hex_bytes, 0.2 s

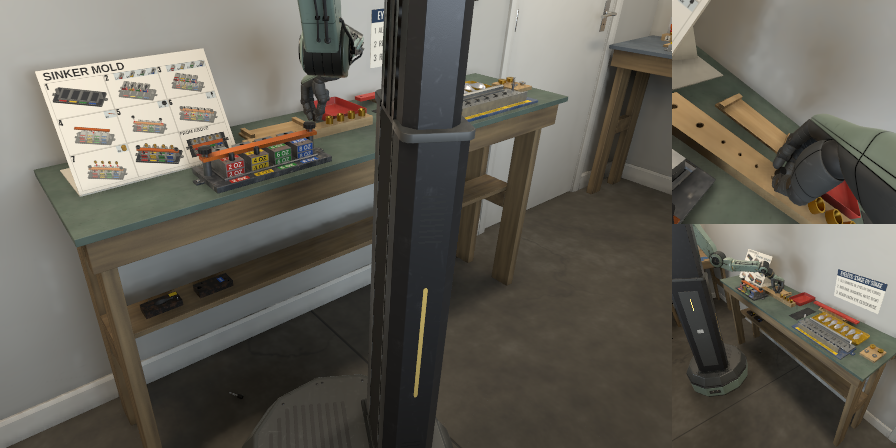R -63 495 1537, -1 100 2, -59 -2 80, 6, tips 20 43 148, 31 68 150, 8 68 149, -13 48 76. Base. Camera 1420, 0 49 87, 100 1 0

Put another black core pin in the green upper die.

8107F76FB800800800FFF8088267F87FC7F28018017ED8068008007E4800800800
